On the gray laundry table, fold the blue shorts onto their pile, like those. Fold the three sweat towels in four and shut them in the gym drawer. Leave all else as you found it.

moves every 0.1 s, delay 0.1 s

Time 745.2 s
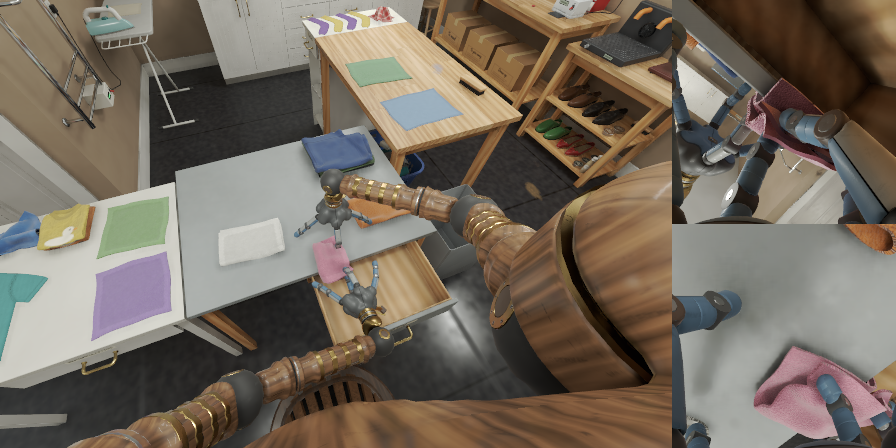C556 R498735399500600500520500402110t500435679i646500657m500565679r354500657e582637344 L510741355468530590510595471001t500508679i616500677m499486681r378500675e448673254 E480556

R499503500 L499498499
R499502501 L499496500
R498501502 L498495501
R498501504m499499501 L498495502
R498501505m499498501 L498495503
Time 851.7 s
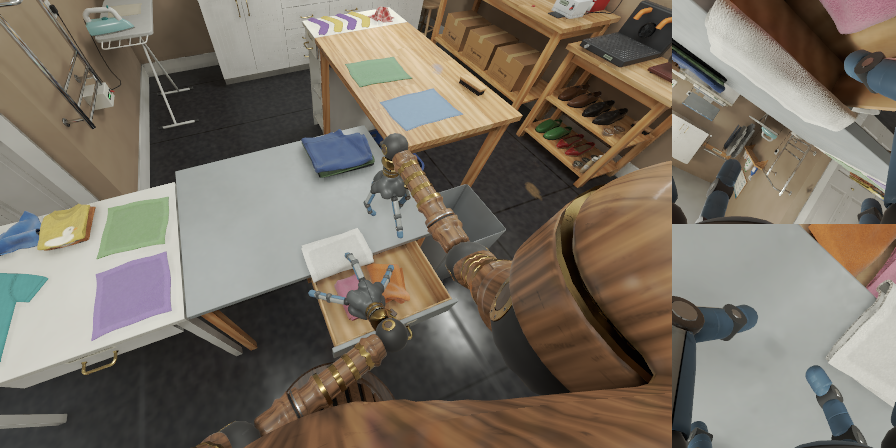C556 R548718412503599487403500477074t500453679i646500658m500547679r355500659e581656323 L513727346468553578513584448144t500581680i644500660m500416680r356500660e450677231 E480556

Lt500418492i405495529m499543509r595497529
Lt500420475i412496514m499535505r588497514
Lt500447474
Lt500476484m500508500
Lt500495496i492500498m500504499r508500498
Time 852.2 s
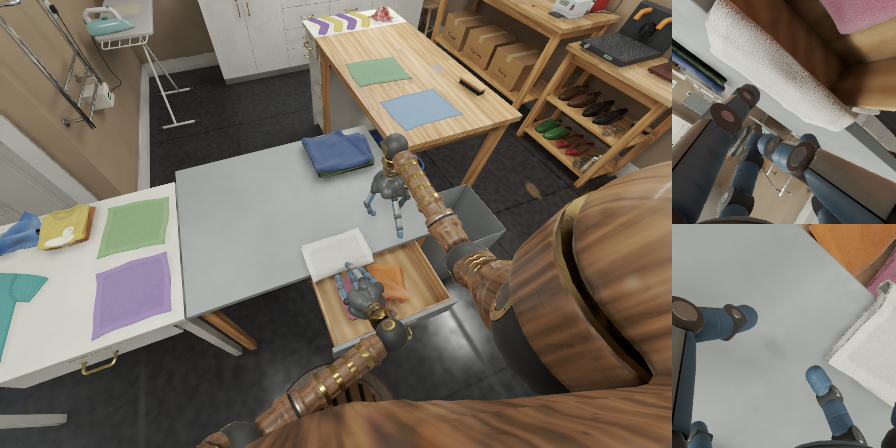C556 R548718412503599487403500477074t500453679i646500658m500547679r355500659e581656323 L513727346468554578513584448000t500473661i536495690m499461691r464496690e450677231 E480556

Lt500507505i488502490m500511490r512501490
Lt500515511i493504470m501510470r507503470
Lt500520513i502504451m501505451r497503451
Li511503458m501496452r489502458
Lm501500468
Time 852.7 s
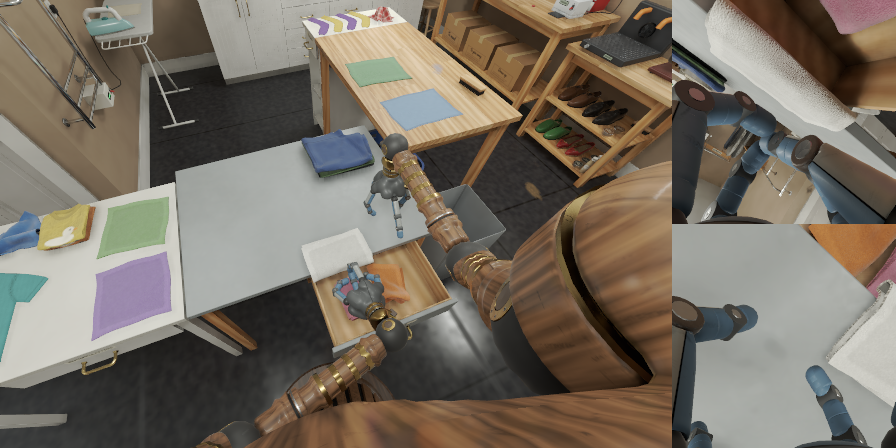C556 R548718412503599487403500477074t500453679i646500658m500547679r355500659e581656323 L513727346468554578513584448000t500491674i527499643m500472645r473499643e450677231 E480556

Lt500509505i507501493m500496488r494501493
Li504500496m500496496r496500496
Li502500496r498500496
R497499497 L499501500501500500500
R491499495 L500504500
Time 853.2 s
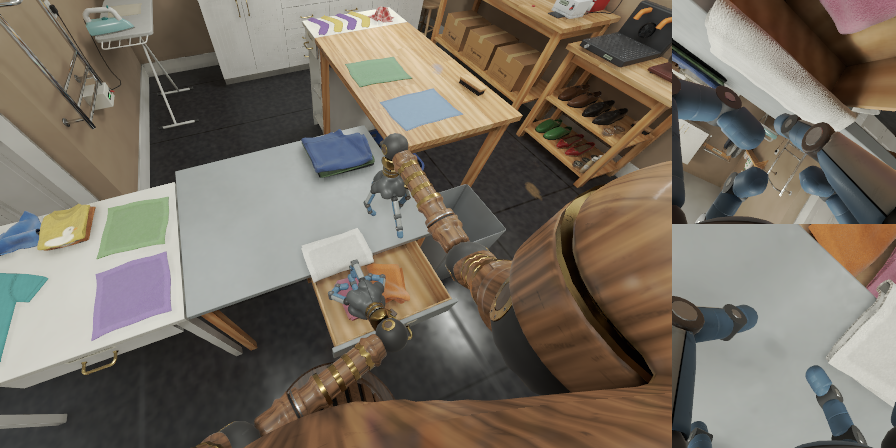C556 R548718412503599487403500478074t500453679i646500658m500547679r355500659e581656323 L513727346468553578513584448014t500500679i534500633m500466632r466500633e450677231 E480556

R486499493 L500506501502500500500
R484499493 L500508502502500500500
R483499492 L500509502502500500500
R482500491 L501510502503500501500
R481501490e495501501 L501511503
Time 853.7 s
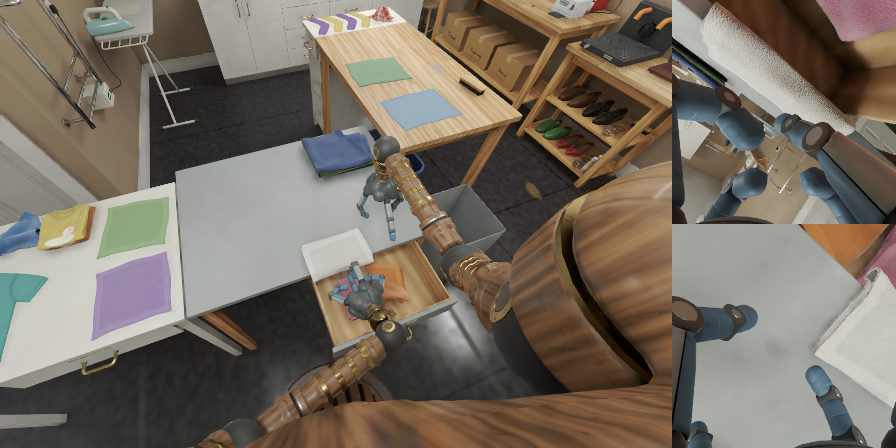C556 R540718409503599487403500478074t500453679i646500658m500547679r355500659e578658322 L513732347468550581513587452015t500500679i534500632m500466632r466500632e452676233 E480556

R479500490 L500511503502501501500
R478500490 L500512503503501500500
R477501489 L500513503503500500500
R476502488 L500513503503500501500
R476503488 L501512504503500501500
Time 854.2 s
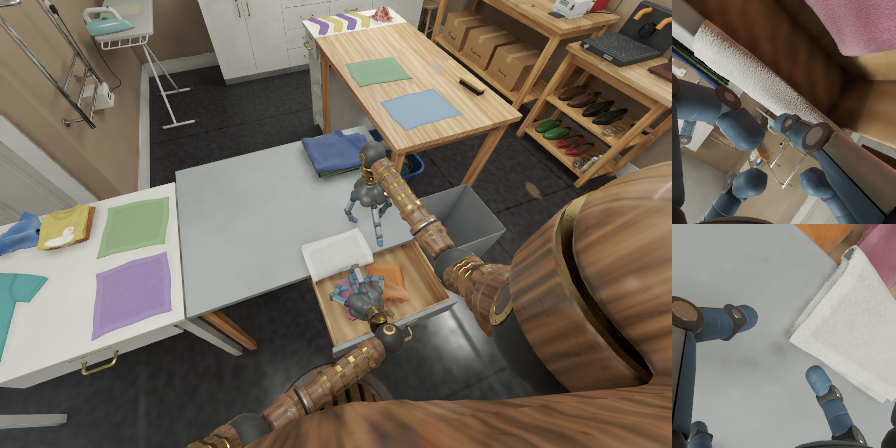C556 R528720403503599487403500478074t500453679i646500658m500547679r355500659e573660321 L514739350467545583511589456015t500500679i534500632m500466632r466500632e455676235 E480556

R476503488 L501513503503500500500
R476503488 L500512503502501500500
R476503487 L500511503502501501500
R475504487 L500511503
R477505487 L500511502501500500500
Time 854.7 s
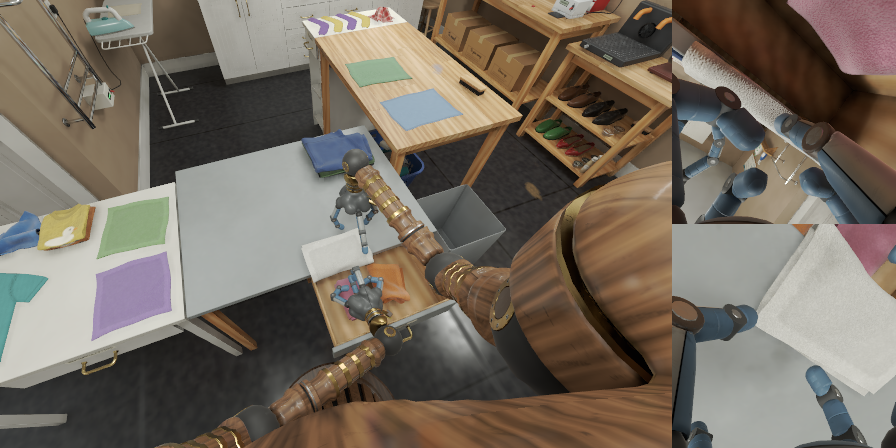C556 R516722398503599487403500478074t500453679i646500658m500547679r355500659e569661319 L514745352467541585509591460015t500500679i534500632m500465632r466500632e458675238 E480556

R478506488 L500509502
R480508488 L500508502
R481509488 L500507501
R483511489 L500505501
R485512491500500500500
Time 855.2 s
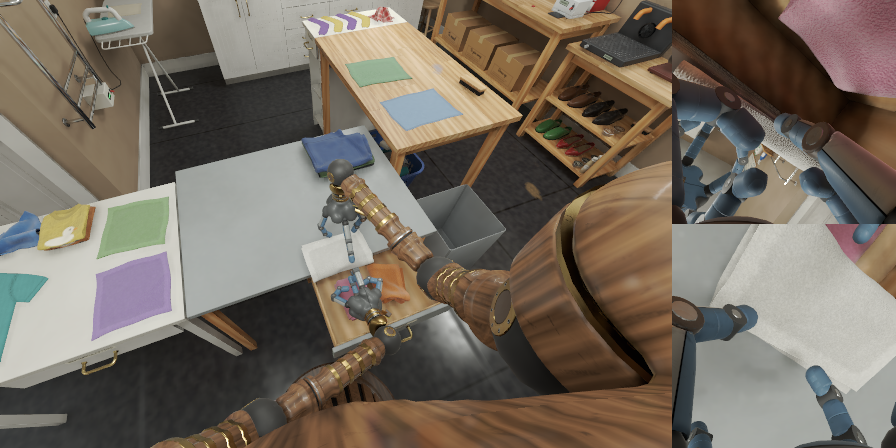C556 R504727392503599487403500477074t500453679i646500658m500547679r355500659e563663317 L514750354467540585510591461015t500500679i534500632m500465632r466500632e462673242 E480556

R489513493
R493514496
R496515497500500500500
R498514498
R499510498
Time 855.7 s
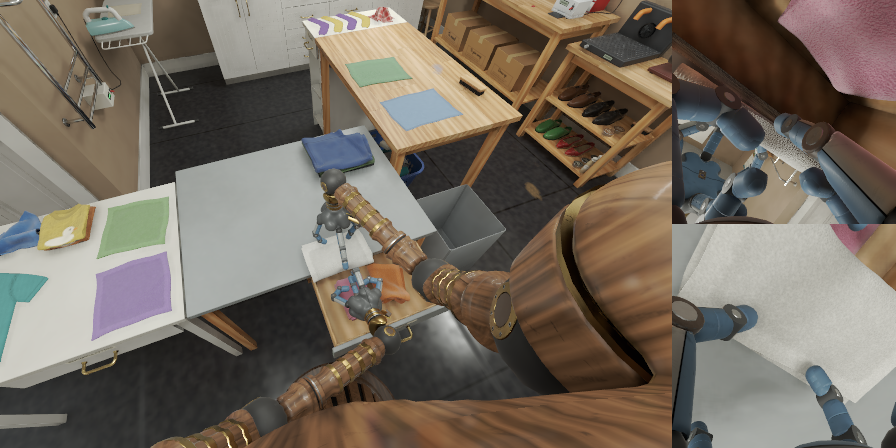C556 R500736390503599486403500478074t500453679i646500658m500547679r355500659e561664316 L515750354467540585510591461015t500500679i534500632m500465632r466500632e462673242 E480556

hold
hold
hold
Rt500499499m500501500
R500501498
R500503497
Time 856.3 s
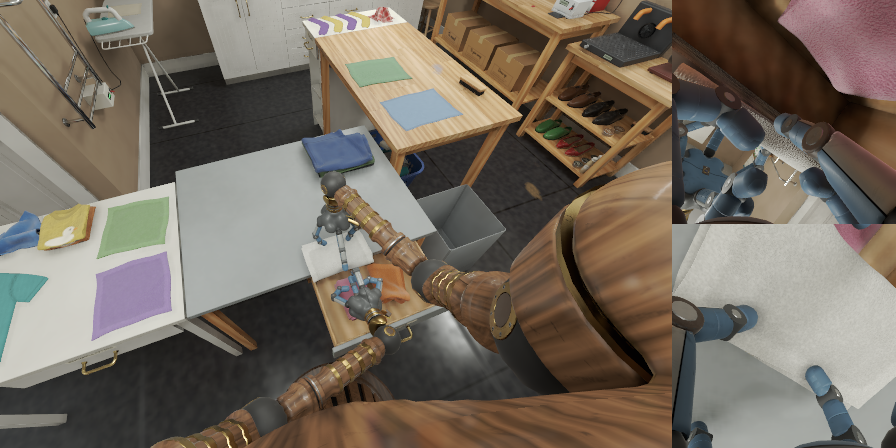C556 R500737390503599486403500478074t500453679i646500658m500547679r355500659e560664316 L515751354467540585510591460015t500500679i534500632m500465632r466500632e462673242 E480556

R500504497
R500504497m501500500
R500504497t500503500i498500502m501494499r500500499
Rt500508498i493500506m501488497r504500503
R500503498t500513496i492500506m501481494r507500506
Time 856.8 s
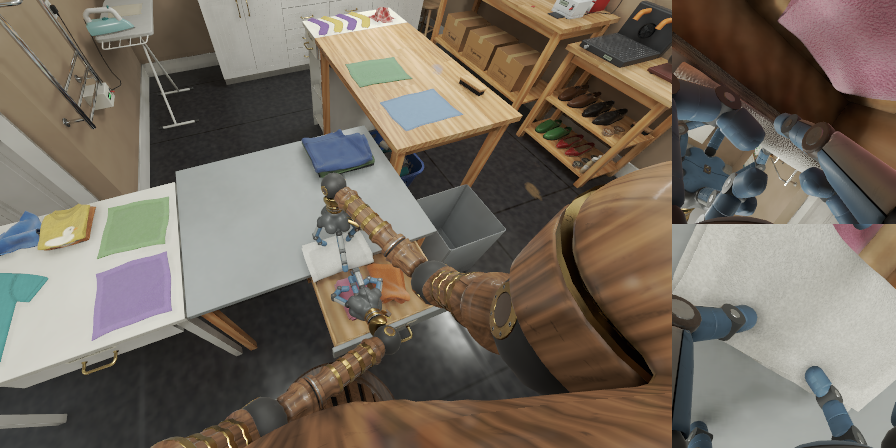C556 R500738389503599486403500478073t500453678i645500658m499546678r356500660e560665315 L515751354467540585510591461015t500500679i534500632m500465632r466500632e462673242 E480556

Rt500510497i492500506m500486496r507500505
Rt500515495i492500506m500480492
Rt500522490i492500505m500471484r505500504
Rt500523489i492500505m500471483r508500506
R500501498t500516493i492500505m500480489
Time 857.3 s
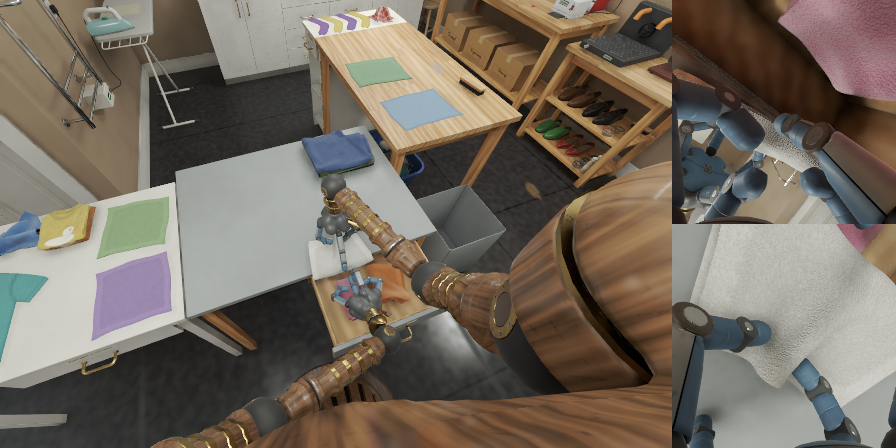C556 R500738389503599487403500478023t500475671i633500667m500518668r362500665e560665315 L515751354467540585510591460015t500500679i534500632m500465632r466500632e462673242 E480556

Rt500511496i492500505m499486494
R500502498t500513495i492500505m499484493
Rt500518492i491500504m499480490
Rt500522490i493500504m499478488
Rt500523488i495500502m499475485r507500505
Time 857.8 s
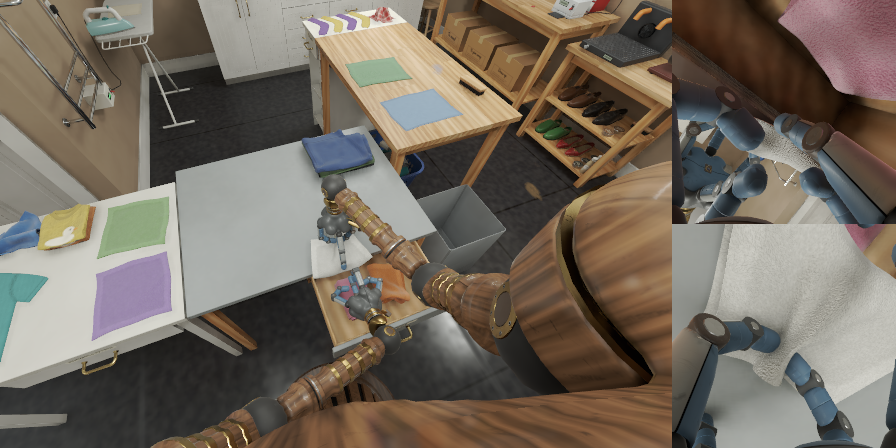C556 R500738390503599488403500478006t500482673i619500675m501508667r364500666e561665314 L515750354467540585510591461015t500500679i534500632m500465632r466500632e462673242 E480556

R500503497t500525486m499473483
Rt500526485m499471481
R500504497t500527483m499470479
R500504497t500528482m499469477
R499504497m499469475
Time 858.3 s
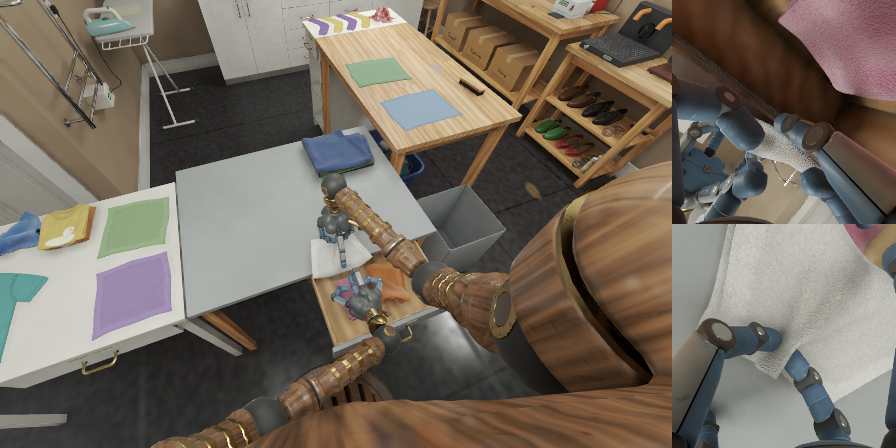C556 R501737390503599487403500478004t500484677i616500677m501508672r368500669e561665315 L515751354467540585510591461015t500500679i534500632m500465632r466500632e462673242 E480556

R499504497t500528481
R499504497m499468474
R499503497
Rm499467473
R499503497
R499502497
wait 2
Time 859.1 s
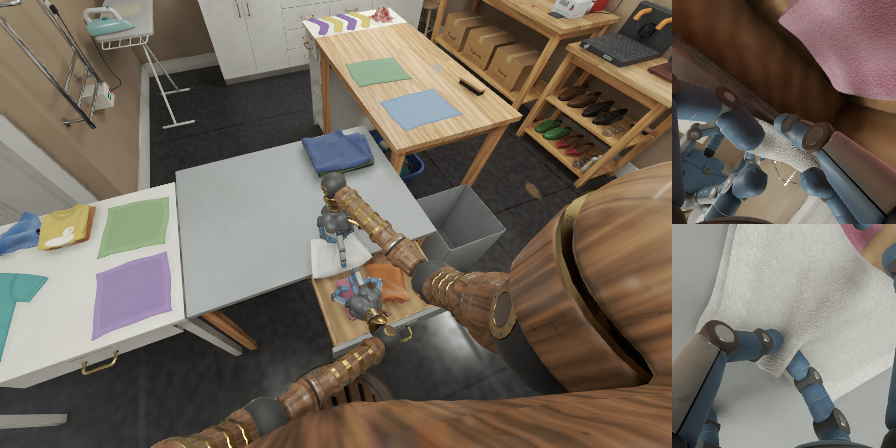C556 R501737390503599487403500478004t500485677i616500677m501509673r369500670e560665315 L515750354467540585510591461015t500500679i534500632m500465632r466500632e462673242 E480556

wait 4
R499502497499502500500 L498502502
R499502497499504500500 L497505506
R499502498499504500500 L496506508
R499501498499504500500 L495505508499500500500
R499501497499505499500 L495503509
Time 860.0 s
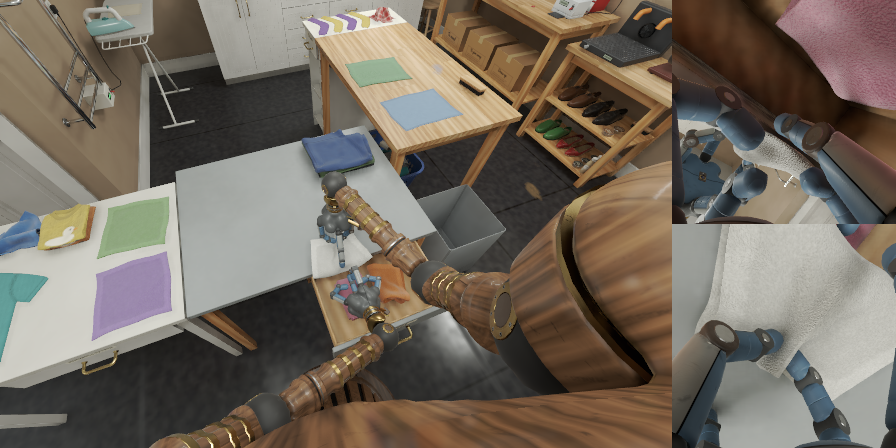C556 R500737390502599486402500482004t500485677i616500677m501509673r369501670e560665315 L513753357467540585510591460015t500500679i534500632m500466632r466500632e463673244 E480556

R498500497499505499500 L496501510
R498499498499504500500 L496501510
R498499498499504500500 L496501509
R499499498499505500500 L496499507
R499498498499504500500 L497497505
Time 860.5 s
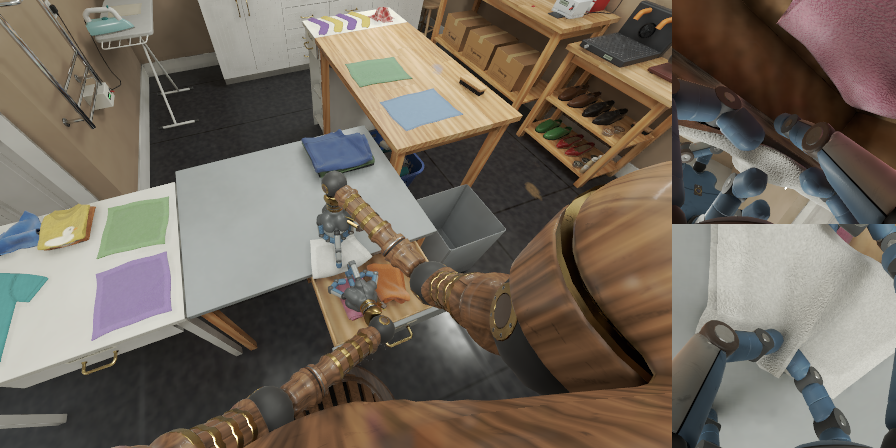C556 R500736389501599485400500490004t500485677i616500677m501509673r369501670e560665315 L511754363467541585509591460015t500500679i534500632m500465632r466500632e465672247 E480556

L498494502
R499499498500501499500 L499491499501500500500
L500489498502500501500
L500488497504500501500
R499499499 L500487498505501501500
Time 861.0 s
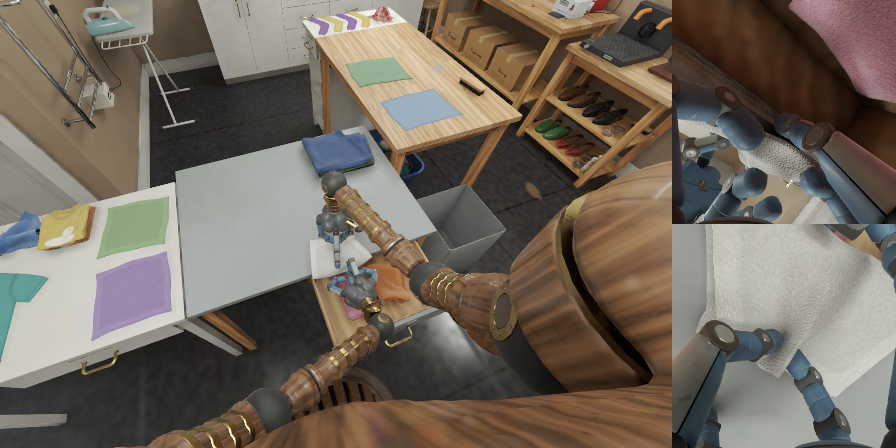C556 R500736389501599484400500493004t500485677i616500677m502509673r370500670e559665315 L511749363467538586509592462015t500500679i534500632m500465632r466500632e463673246 E480556

R499497499 L500487498504501502500
R498496499 L500486499503500501500
R498495499t500525482i499500501m498470476 L500486498
R499492499t500520487i496500502m498476483r503500501 L499486498
R500490499t500515491i493500503m499483489r504500502 L499485499
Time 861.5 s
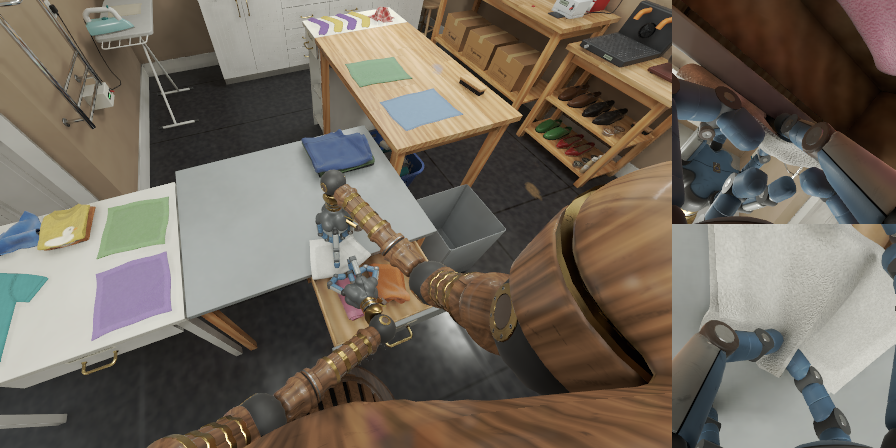C556 R499734389501599484400500493004t500485677i615500677m501509674r372500672e559665315 L511742363467535588507594466015t500500679i534500632m500465632r466500632e460674243 E480556

R500489499t500511494i496500501m499488493r504500502 L500485500
R500489498i501500500r506500503 L500486500
R500492499i504500499m499487492 L499491500
Rt500512493i504500499r504500502
Ri502500499r504500502
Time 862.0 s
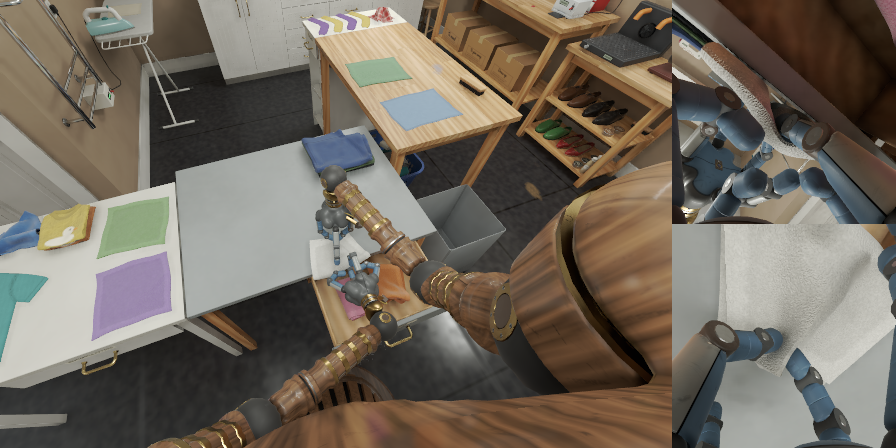C556 R499730389501599484400500494006t500485677i614500678m501510674r379500675e560665315 L511737363467535588507594466015t500500679i534500632m500465632r466500632e458674241 E480556

hold
R499498499 L500498499
R499492499r502500500 L499492499
R499485500 L499485500500500501500
R499482501r502500500 L498482501
R499483500 L499481501
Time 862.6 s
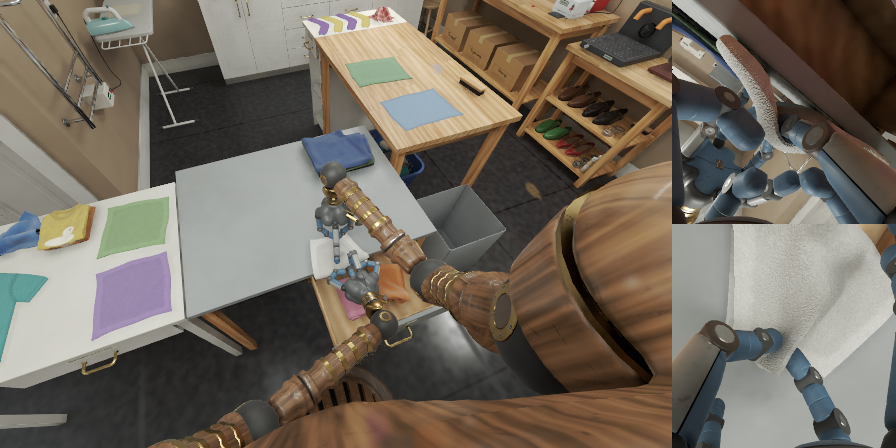C556 R499725389501599484400500494006t500485677i615500677m501510674r384500676e560664316 L511731364466534588506594466015t500500679i534500632m500465632r466500632e457675240 E480556

R499484500 L499481501
R499483500 L499481501
R500483500 L499481501
R499484500 L499481501
R499483500 L499482501
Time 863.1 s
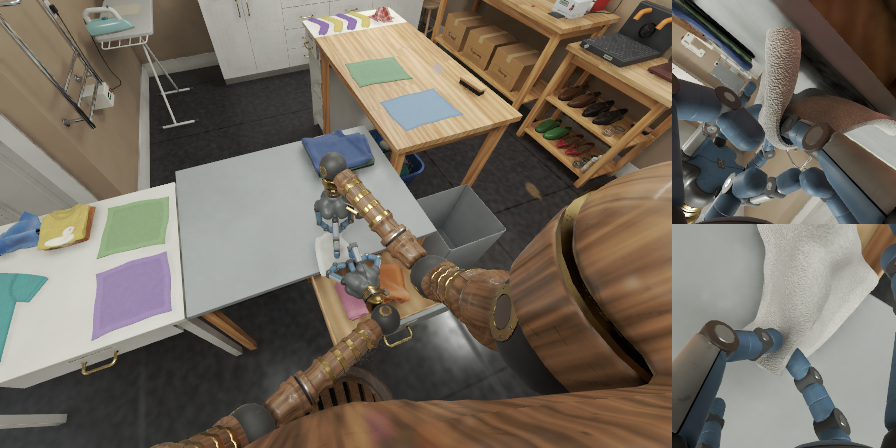C556 R499716390501599484400500494006t500485677i615500677m501510674r385500677e560663319 L511721365467534588506594466015t500500679i534500632m500465632r466500632e455675239 E480556

R499483501 L498482501
R499484501 L498483501
R498486501 L499485501
R498488501 L499487501
R499489501e503495509 L499488501
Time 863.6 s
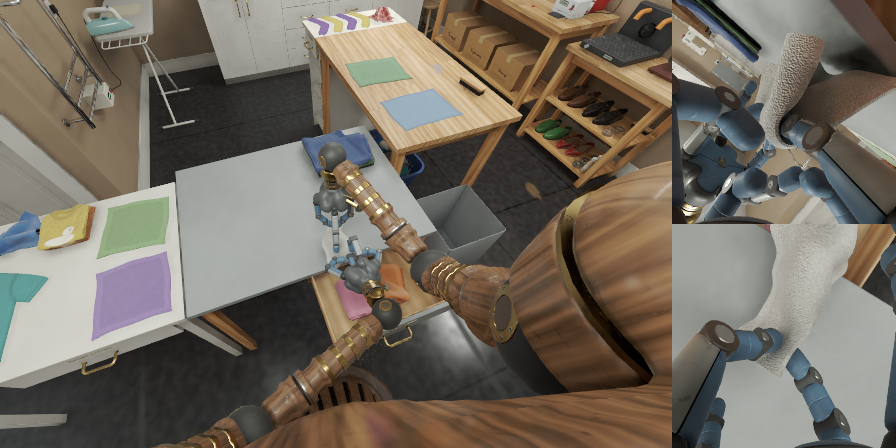C556 R498709391501599484400500493006t500485677i615500677m501510674r385500677e560661321 L510714366466534588506594466015t500500679i534500632m500465632r466500632e455675238 E480556

R499491500e505494509 L499491501
R499493500e505495507 L499493500
R499496499499500501500 L499495500
hold
hold
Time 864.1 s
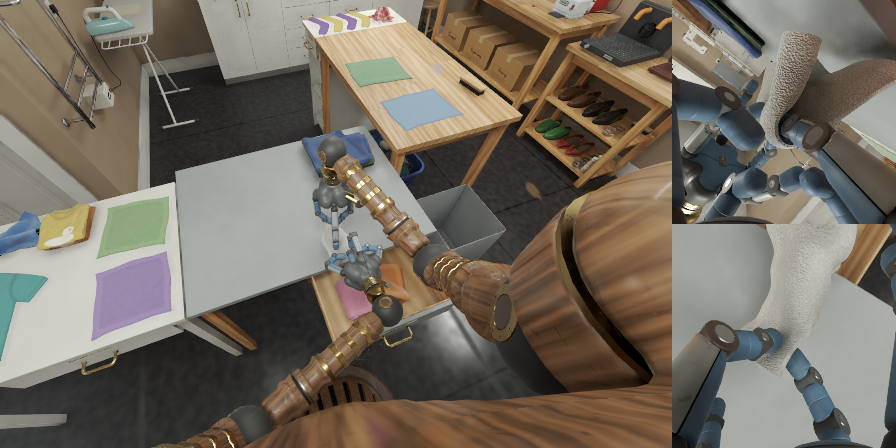C556 R498706391501599484400500494006t500485677i615500677m501510674r385500677e562659324 L510710367466534588506594466015t500500679i534500632m500465632r466500632e454675238 E480556

hold
hold
hold
hold
hold
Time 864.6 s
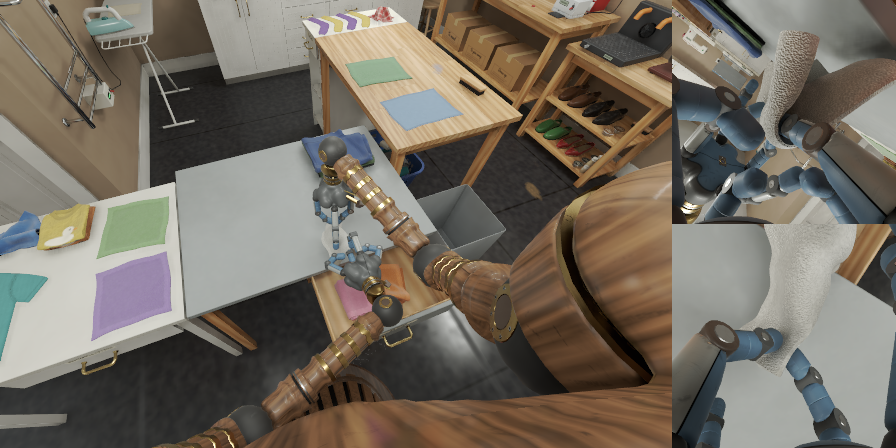C556 R498706391501599483400499494006t500485677i615500677m501510674r385500677e562659324 L510710367466534588506594466015t500500679i534500632m500465632r466500632e454675238 E480556

hold
hold
hold
hold
hold
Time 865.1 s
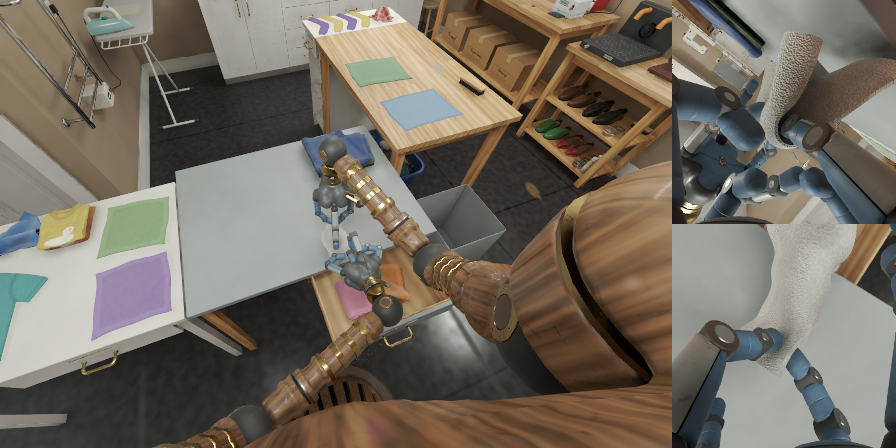C556 R498706391501599483400500494006t500485677i615500677m501510674r385500677e562659324 L510710367466534588506594466015t500500679i534500632m500465632r466500632e454675238 E480556

hold
hold
hold
hold
hold
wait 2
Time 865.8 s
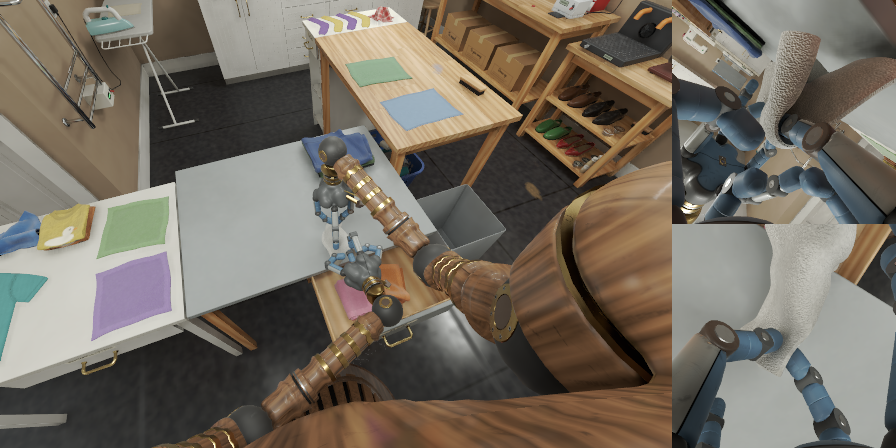C556 R498706391501599483400499494006t500485677i615500677m501510674r385500677e562659324 L510710367466534588506594466015t500500679i534500632m500465632r466500632e454675238 E480556

hold
R503497501501500498500e505495506 L503498501
R507495504502500496500e509491511 L506498503
R509495506502500495500e509491512 L509497504
R509497505502500496500e508492511 L510497505e511498506
R510497505502500496500e508492510 L511497505
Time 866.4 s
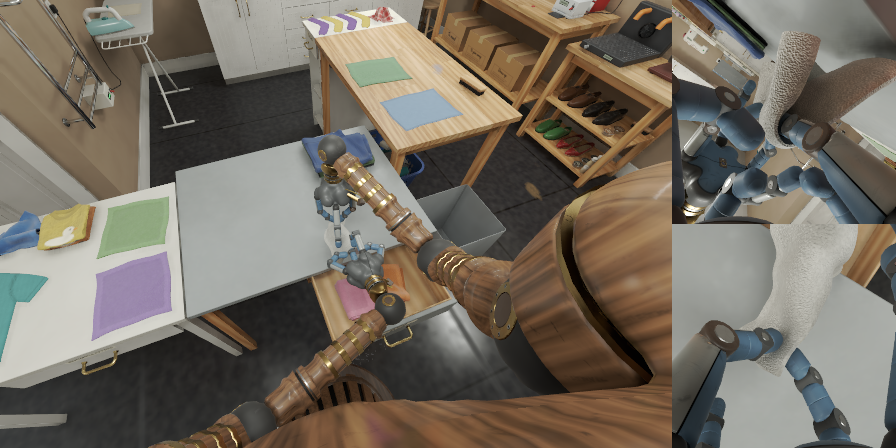C556 R501705393505599486400505493005t500485677i615500677m501510674r385500677e565657327 L513710369466534588506594466015t500500679i534500632m500465632r466500632e457675240 E480556

R510497506501500496500e507491510 L512496506
R511497506501500495500e507491510 L512497507
R512498507502499495500e507491509 L514498507
R513498508502499495500e507492508 L515498507
R514498507502500496500e506493507 L515497508
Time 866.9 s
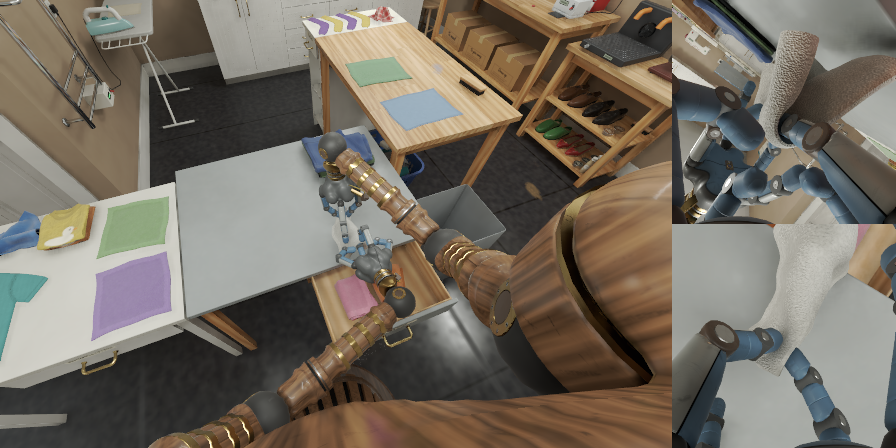C556 R508704398514598489401514493005t500485677i615500677m501509674r385500677e570652332 L520709373466534588506594466015t500500679i534500632m500465632r466500632e465672246 E480556

R514499507502500496500e506494507 L515498508500500499500
R514499508502500495500e506493507 L515498508
R513499507501500495500e508490510 L515500507
R513499507502500496500e512486512 L515500507
R513500507502500496500e514484513 L514500507
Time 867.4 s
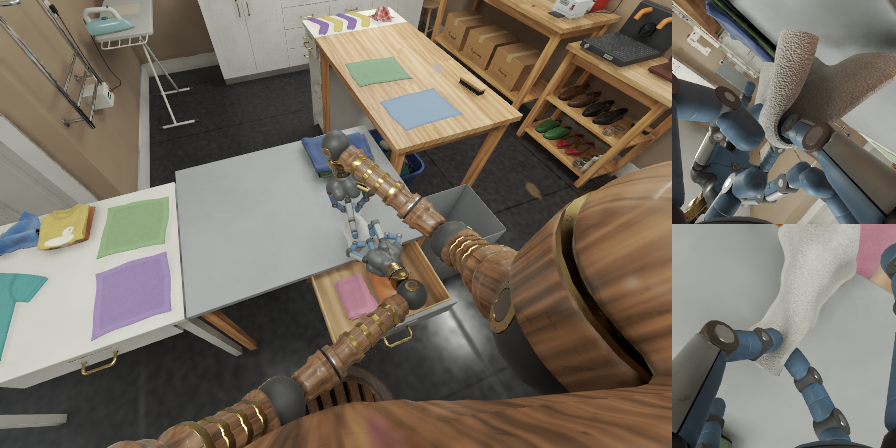C556 R516704402522597492403521494005t500484678i615500677m501509674r385500677e573649335 L528708377466534588507594466015t500501679i534500632m500465632r466500632e471669251 E480556

R514501507502500495500e513483514 L514500507
R512501506501499495500e511483514 L514500506
R511501505501500496500e510483513 L513501505
R509503504502500496500e508486510 L510503504
R508504503502500496500e505490508 L509504503
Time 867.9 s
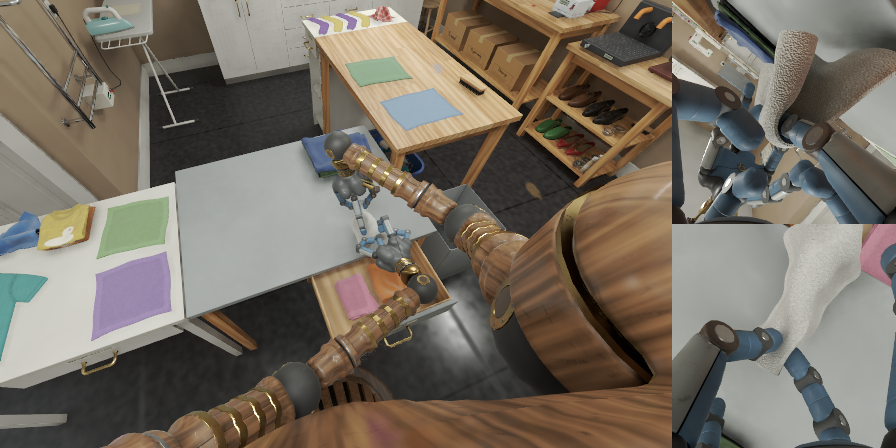C556 R524705407531595495405530494005t500484678i615500677m501509674r385500677e581639342 L537710382466534588507594466015t500501679i534500632m500465632r466500632e480663258 E480556

R504506500502500496500e501492507 L506506501
R501507499502500496500e498493506 L502506500
R496507497e495497505 L497507498
R493506496500500499500 L493507496
R491504496 L491505495
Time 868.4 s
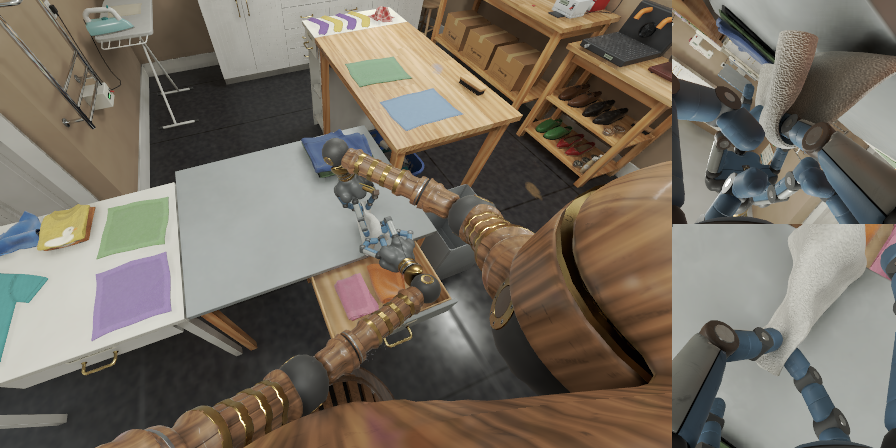C556 R524709407536593497407536495005t500484678i615500677m501509674r385500677e580637345 L538713383466534588507594466015t500501679i534500632m500465632r466500632e481662259 E480556

R490502496 L490502496
R490501495 L491501496
R490501495 L490501495501500500500
R490500495 L490500495
R490500495 L490500495
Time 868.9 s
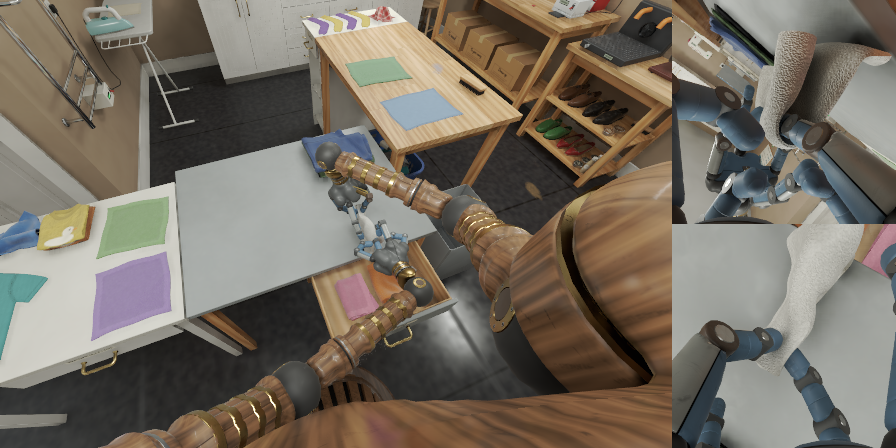C556 R520711406537593497407536495005t500484678i615500677m501509674r385500677e577638345 L534715381467534588507594466015t500500679i534500632m500465632r466500632e477665257 E480556

R490500495 L489501495
R490501495 L489501496
R490501495 L490500496
R490500495 L490500495
R490500495 L490500495
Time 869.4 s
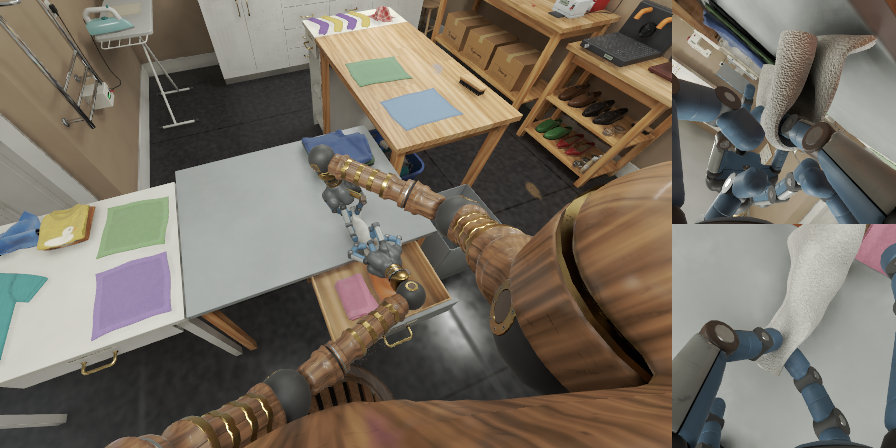C556 R514712404537593497407536495005t500484678i615500677m501509674r385500677e573639345 L528716379467534588507594467015t500500679i534500632m500465632r466500632e472668253 E480556

R490501495 L490501495
R490501496 L490501495
R490500496 L490500496
R490500495 L490501496
R490501495 L490502495
